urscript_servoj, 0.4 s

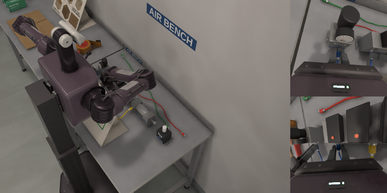R joints 80 -9 -119 92 -34 -30 5, 338 226 53, 26 48 -83, 0 -87 -50, 16. L joints 68 103 -128 125 7 -16 -95, 338 361 52, 61 -14 -78, 0 -98 17, 14. Torso joints 831. Base. Camera -244 -933 1513, 38 50 -78, 80 -60 1
servoj([1.3999, -0.1627, -2.0754, 1.6084, -0.5883, -0.5268, 0.0838]) # right
rq_move(218) # right
servoj([1.1809, 1.7905, -2.2303, 2.1884, 0.1145, -0.2865, -1.6505]) # left
rq_move(223) # left
set_torso([0.831])
set_base([0.000, 0.000, 0.0000])

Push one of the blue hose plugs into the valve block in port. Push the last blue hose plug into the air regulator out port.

servoj([1.3979, -0.1700, -2.0748, 1.6323, -0.6002, -0.5670, 0.1060]) # right
rq_move(255) # right
servoj([1.0659, 1.7954, -2.1697, 2.2058, 0.1995, -0.2808, -1.6755]) # left
rq_move(255) # left
set_torso([0.830])
set_base([0.001, 0.000, -0.0009])
